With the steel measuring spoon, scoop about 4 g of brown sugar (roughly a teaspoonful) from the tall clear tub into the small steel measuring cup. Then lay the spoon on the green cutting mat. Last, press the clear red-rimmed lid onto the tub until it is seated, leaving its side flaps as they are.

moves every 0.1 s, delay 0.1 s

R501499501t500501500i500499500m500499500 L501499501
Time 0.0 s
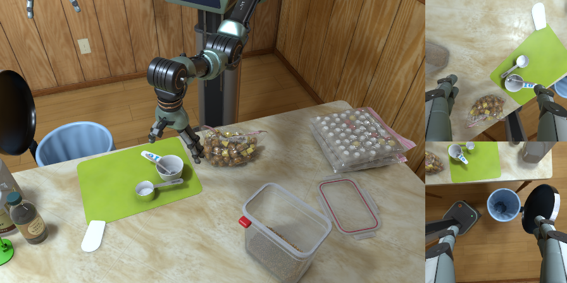C545 R368632540507597475405498468126t500425646i512574647m488574647e368564634 L475674422500600500410500544126t500575645i512426647m488426647e509641490

R501502497497501497500t500509500i500491500m500491500 L500501502500502501500
R501506490493503491500t500512500i500488500m500488500 L499504504499505503500t500499500i500501500m500501500
R500514481487505482500t500511500i500489500m500489500 L497508507499509505500t500491500i500509500m500509500
R501522472482506474500t500508499i500490499m500490499 L494512509498513506500t500488500i500512500m500512500
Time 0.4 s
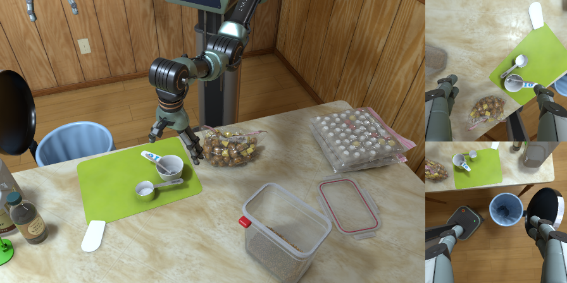C545 R368635535518592466404508472109t500436646i512562647m488562647e363576635 L474676424496600499413497550126t500573646i512428647m488428647e509644492

R502525470481506472500t500507500i500489500m500489500 L492514510498515507500t500489500i500511500m500511500
R503522475484505477500t500506500i500489500m500489500e491551498 L493514510498514507500t500491500i500511500m500511500
R505517481487505482500t500506500i500488500m500488500 L496512510498513507500t500493500i500511500m500511500
R507514484488505485500t500507500i500489500m500489500e501560499 L497512509498513507500t500494500i500511500m500511500e504509505
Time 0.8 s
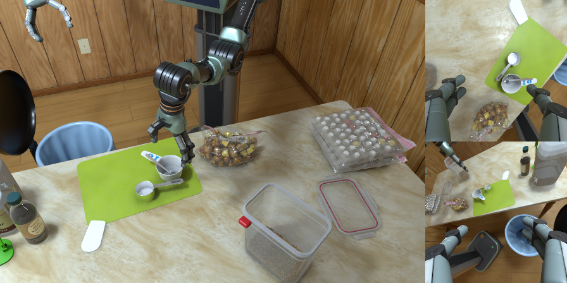C545 R369644524542573446409532474092t500443646i512552647m488552647e358597635 L471681427488599498424492565103t500561646i512441647m488441647e511649495

R507516484487505483500t500507500i500489500m500489500 L496513510497514507500t500494500i500511500m500511500e506515509
R508524479484507478500t500508500i500488500m500488500 L493517514496517509500t500494500i500511500m500511500
R509530475484509475500t500509500i500488500m500488500 L490521518496521511500t500493500i500511500m500511500
R511525472488507479500t500509500i500488500m500488500 L490521518495522512500t500492500i500511500m500511500
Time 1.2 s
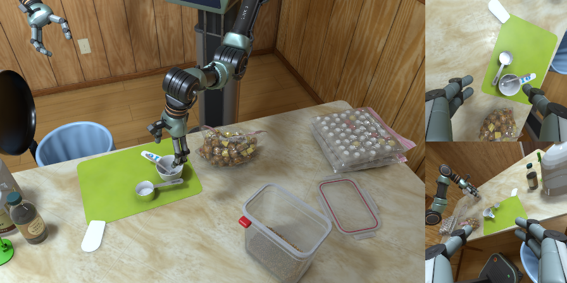C545 R372653514554542427421555473067t500452646i512537647m488537647e363632633 L467689433474597498446487583080t500553646i512456647m488456647e515659502

R513521471493505484500t500509500i500488500m500488500 L492521518495522512500t500491500i500512500m500512500
R516519465498503487500t500509500i500495500m500495500 L493521518495521512500t500491500i500512500m500512500
R519520458503501488500t500512500i500495500m500495500 L493521519494521512500t500491500i500512500m500512500
R523519451508500490500t500512500 L492521520494520512500t500491500i500511500m500511500
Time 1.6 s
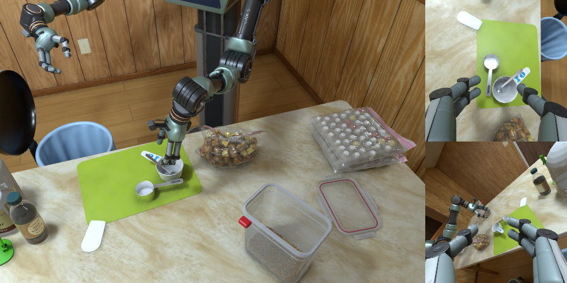C545 R378662499558527423433569474047t500463646i512528647m488528647e377660615 L463697441458591501476488596057t500543646i512469647m488469647e520667509

R525517448512499492500t500501499i500497499m500497499 L492519519494519512500t500489500i500506500m500506500
R528514446515499493500t500508498i500492498m500492498 L493519520493519512500t500488500i500505500m500505500
R530512446518499494500t500505500i500499500m500499500 L493520521493520512500t500487500
R533509449520499497500t500510498i500495499m500495499 L494517519494518511500t500496499i500505499m500505499
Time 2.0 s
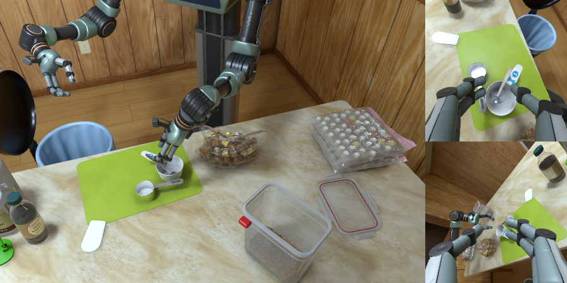C545 R389669477563535431442581488033t500472645i512522646m488522646e391668585 L459706449445583506506496600036t500530646i512476647m488476647e525672516

R535507450523499499500t500499501i500503501m500503501 L495515517494515510500t500499500i500501500m500501500
R539504452525499501500t500500501 L496511514495511508500t500497500
R542502455527500502500t500498501 L497507510497507505500t500496500
R540499464524500504500 L499503506499504503500i500499500m500499500
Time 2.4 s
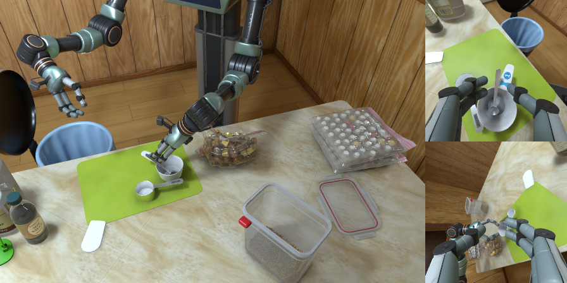C545 R405672457565556448443581515034t500474646i512524647m488524647e403658556 L456711454437577511522505597031t500526646i512478647m488478647e527675520

R533498476519501505500
R520498488512501504500
hold
R500499501
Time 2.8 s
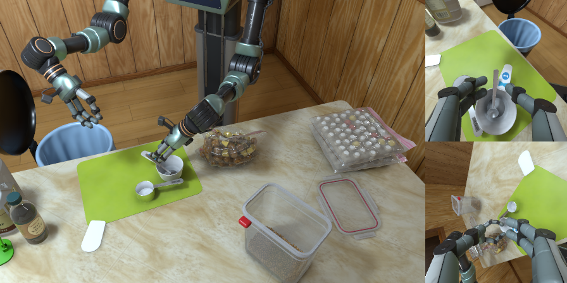C545 R414672450561568459439573531034t500474645i512525647m488525647e409650545 L457711455436576512524505597030t500524646i512477647m488477647e528675520

hold
hold
hold
hold
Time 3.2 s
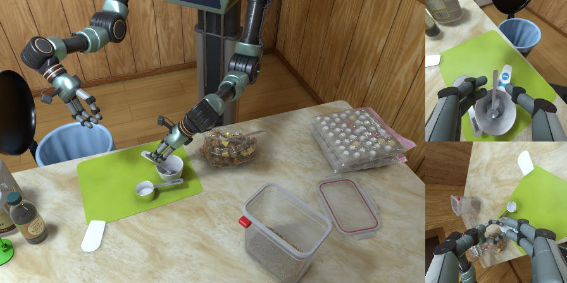C545 R414672450561568459439573530034t500474645i512525647m488525647e409650545 L456711455436576512524505597030t500524646i512477647m488477647e528675520

R500498502
L500498502
hold
hold
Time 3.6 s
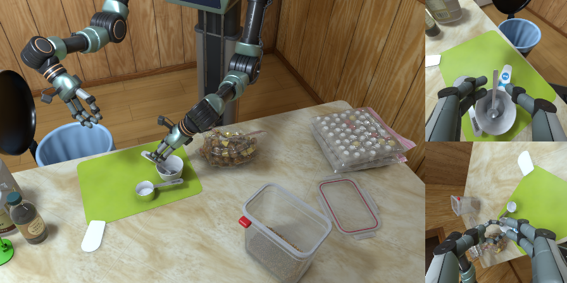C545 R414672450561568459439573530034t500474645i512525647m488525647e409650545 L456711455436576512524505597030t500524646i512477647m488477647e528675520

hold
L497503501499501500500t500498500i500501500m500501500
L493507502499501499500t500495499i500504499m500504499
L489512502498501499500t500497500i500503500m500503500
L486514502498501499500t500497499i500503499m500503499
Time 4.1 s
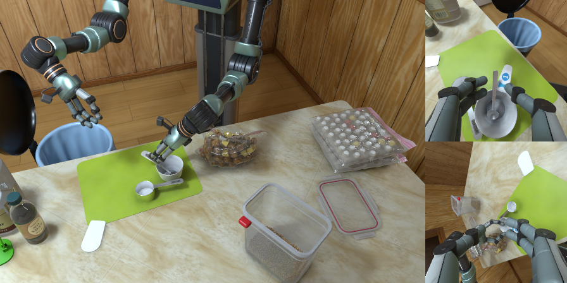C545 R414672450561568459439573530034t500474645i512525647m488525647e409650545 L455713455437577512525505597026t500522645i512479646m488479646e525675520

L487514503t500501500i500499500m500499500
R501499502 L491510503499500499500t500501500i500500501m500500501
L495507502i500500501m500500501
L497504501
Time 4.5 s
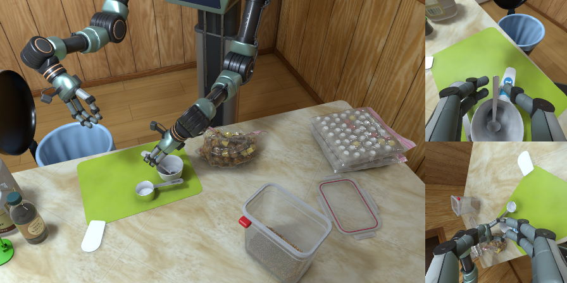C545 R414672450561568459439573530034t500474645i512525647m488525647e409650545 L450719456438578511526506596025t500521645i512479646m488479646e522674521

L498501501
hold
hold
Lt500496500i500505499m500505499
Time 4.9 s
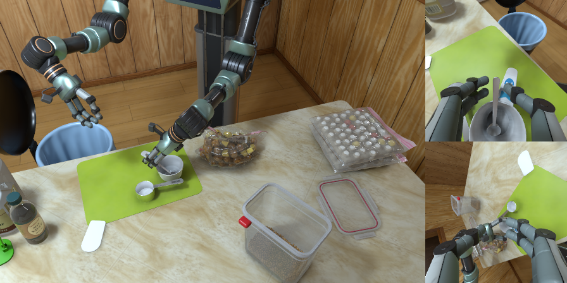C545 R414672450561568459439573530034t500474645i512525647m488525647e409650545 L449720456438578511525507596024t500521645i512480647m488480647e521674521

Li500506499m500506499
Lt500495500i500506500m500506500
Lt500495500i500505500m500505500
Lt500496500i500504500m500504500
Lt500496500i500505500m500505500
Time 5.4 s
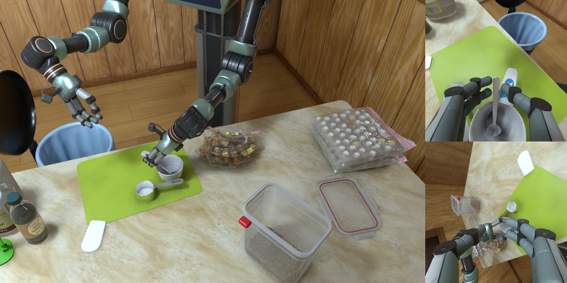C545 R414672450561568459439573530034t500474645i512525647m488525647e409650545 L449720456438578511525507596012t500516645i512486647m488486647e521674521

Lt500496500i500505500m500505500
Lt500501500i500501500m500505500
Lt500498499i500502499m500502499
Lt500494497i500504498m500503498
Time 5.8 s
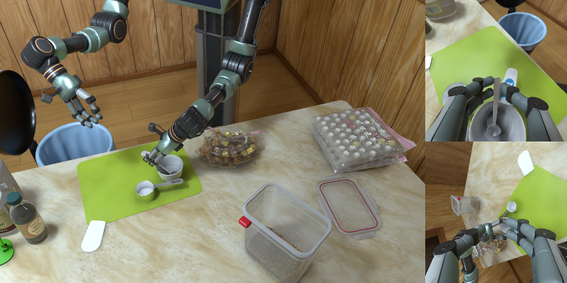C545 R414672450561568459439573530034t500474645i512525647m488525647e409650545 L449720456438578511525507596008t500514646i512489647m488489647e521674521

Lt500490496i500506497m500504497
hold
Lm500505498
Li500503499m500504499
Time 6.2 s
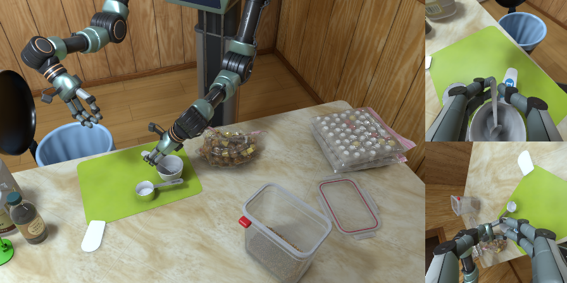C545 R414672450561568459439573530034t500474645i512525647m488525647e409650545 L449720456438578511525507596000t500507643i512493645m488493645e521674521

Lt500503503i500499502m500499502
Lt500502503i500500502m500500502
Lt500501503i500501502m500501502
Lt500507501i500493501m500493501
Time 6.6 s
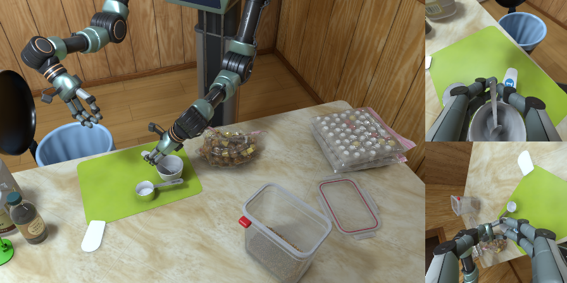C545 R414672450561568459439573530034t500474645i512525647m488525647e409650545 L449720456438578511525507596000t500508645i512493646m488493646e521674521

Rt500504499i500497499m500497499 Lt500515500i500484500m500484500
Rt500502500i500498500m500498500 Lt500515500i500484500m500483500
Rt500504499i500497499m500497499 Li500488500m500488500
Rt500499500i500501500m500501500
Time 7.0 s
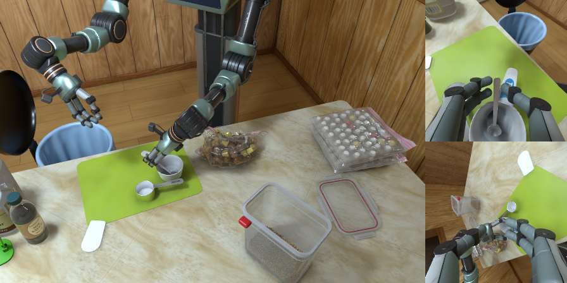C545 R414672450561568459439573530030t500476645i512523646m488523646e409650545 L449720456438578511525507596023t500521645i512481646m488480647e521674521

Rt500500501i500500501m500500501
Rt500499501i500501501m500501501
L500499501
hold
L500500501
Rt500498500i500502500m500502500
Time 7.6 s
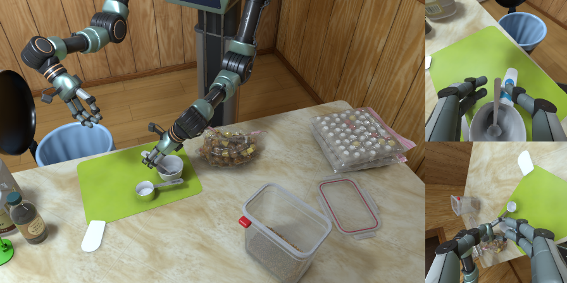C545 R414672450561568459439573530031t500476646i512523647m488523647e409650545 L449720456438578511525507596029t500524645i512477647m488477647e521674521

R502501502498498501500 L500499501
R505505502496494502500t500501500i500499500m500499500 L501497501
R510510504493490503500t500501500 L506491500
R513515505490486504500 L511485499
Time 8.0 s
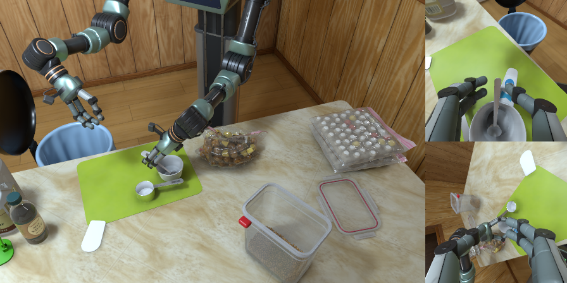C545 R416674450563567460435573521031t500475646i512524647m488524647e410651546 L450719456438578511526507596030t500524645i512477647m488477647e522674521

R516519506487482505500 L511477495501501499500
R518521507485480506500 L508470492501503498500
R519522508484479506500 L502464488501505497500
R519522508484479506500 L497462487502506496500
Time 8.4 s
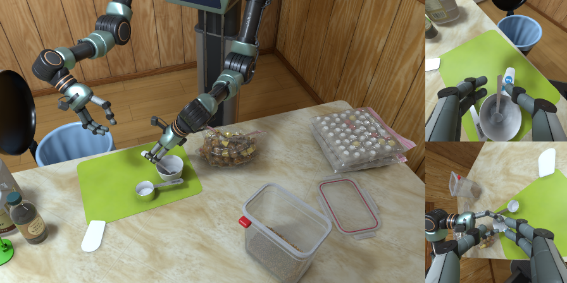C545 R423683453568564465428569488030t500476646i512523647m488523647e413654547 L453708452441579514529505596030t500524645i512477647m488477647e522671516

R518521507485480505500 L494461486502506495500
R517520507485481505500 L493461486502506495500
R518520508484481505500 L494461487501506495500
R519520509484481506500 L494460488501506495500
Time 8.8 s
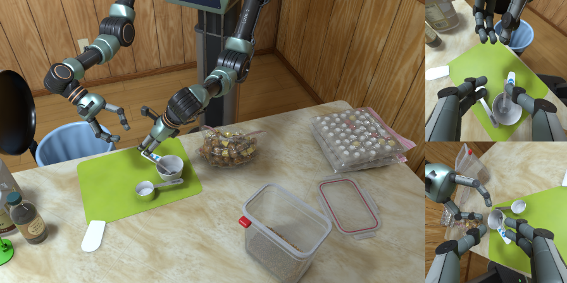C545 R430692455572562471432557454030t500476646i512523647m488523647e416655548 L450692446448583521538500593030t500524645i512477647m488477647e515661504

R518519509485482506500 L495460488501505496500
R515517508486484505500 L495462489501504496500
R511512506490488503500 L497471492501503497500
R507507504494493502500 L498481496500503498500
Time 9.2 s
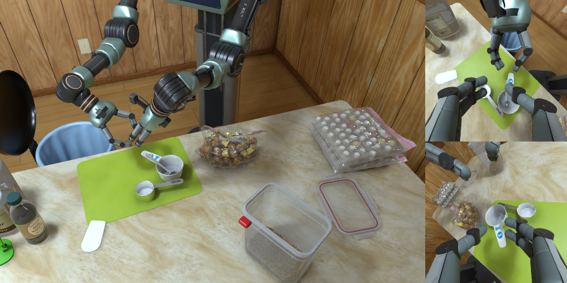C545 R436699458574562475441542431030t500476646i512523647m488523647e419657548 L449678442453585525543497590030t500524645i512477647m488477647e511652497

R503502503497497501500 L499490499
hold
hold
hold
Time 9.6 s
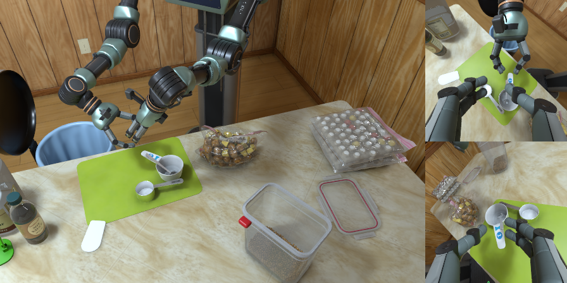C545 R437701459575562476444539427030t500476646i512523647m488523647e420657548 L448675441455585526545496589030t500524645i512477647m488477647e509647494

R500499501
hold
hold
hold
L501499502
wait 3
R501501501 L500502501
R501507501e498505497 L500508501e499506499
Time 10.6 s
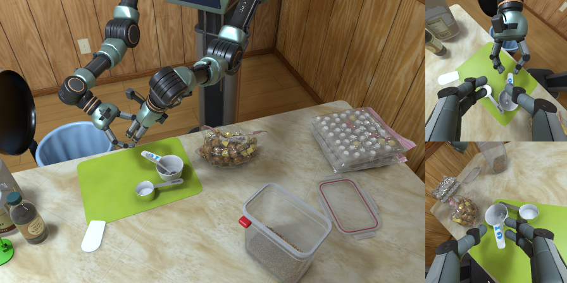C545 R437701459574562476444539427030t500476646i512523647m488523647e420657548 L448676441455585526545496589030t500524645i512477647m488477647e509647495

R501515502e498514497 L500516502e499514499
R500520502e498518498 L500520502e499519499
R500518501e498518498 L500518501e499518498
R500512501e498513498 L500512501e499512498
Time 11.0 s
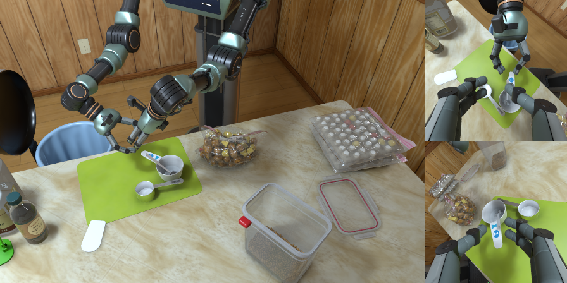C545 R437709459575562476444539427030t500476646i512523647m488523647e420664548 L448683441455585526545496589030t500524645i512477647m488477647e509655495

hold
L501498502
hold
hold
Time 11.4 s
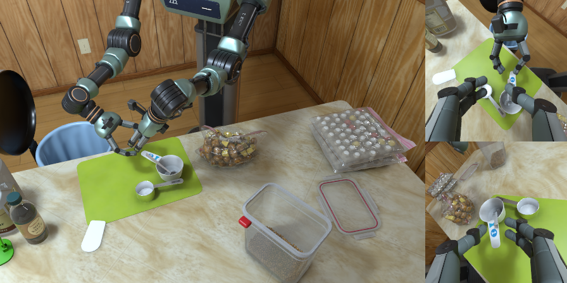C545 R438710459574562476444539427030t500476646i512523647m488523647e420666548 L448684441455585526545496589030t500524645i512477647m488477647e509657495

hold
R503502501t500501500i500499500m500499500
R506505501501501500500t500507498i500495498m500495498
R510509501503503499500t500504500i500496500m500496500
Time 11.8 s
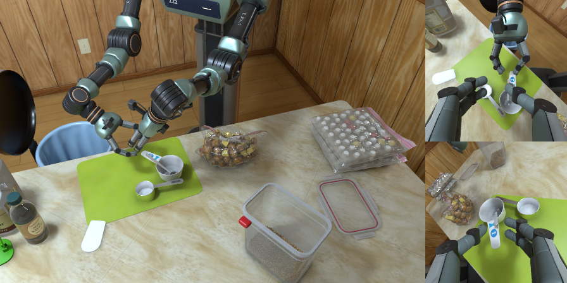C545 R439711458574562476443540428028t500477645i512522647m488522647e420666548 L448684441455585526545496589030t500524645i512477647m488477647e509657495

R513512500503504499500t500506499i500495499m500495499
R514512499503503499500t500511496i500491497m500491497
R512510498t500503499i500498499m500498499
R510507498t500498501i500501501m500501501
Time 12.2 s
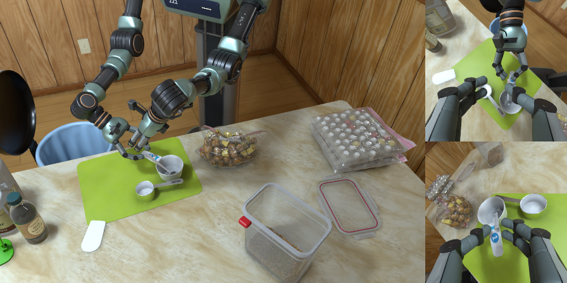C545 R444716458574562476441544432010t500486643i512514644m488514644e423666547 L448684441455585526545496589030t500524645i512477647m488477647e509657495

R508506499500501500500
R506504500
R505503500
hold
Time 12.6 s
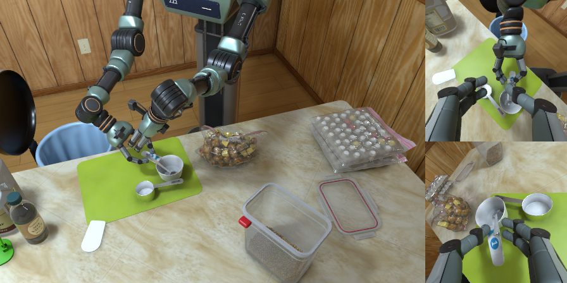C545 R446719457574562475441544432019t500481645i512517647m488517647e424665547 L448684441455585526545496589030t500524645i512477647m488477647e509657495

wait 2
Rt500504500i500495500m500495500
hold
Rt500505500i500495500m500495500
Rt500505500i500495500m500495500
